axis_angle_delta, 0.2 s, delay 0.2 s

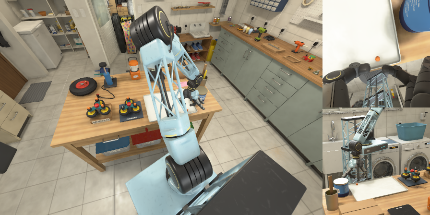R 440 -400 948, -1 1 -100, -64 -77 0, 28, tips 0 -27 157, 30 124 158, 0 24 160, -30 122 159. Camera 4 159 1713, 54 -36 -76, -56 -83 0

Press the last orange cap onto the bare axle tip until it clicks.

position: -0.3 -0.3 -1.3; rotation: -0.68 -0.73 0.07 0.5; gripper: 2.7; thumb: 0.0 0.0 0.0; index: 0.0 0.0 0.0; middle: 0.0 0.0 0.0; ring: 0.0 0.4 -0.3
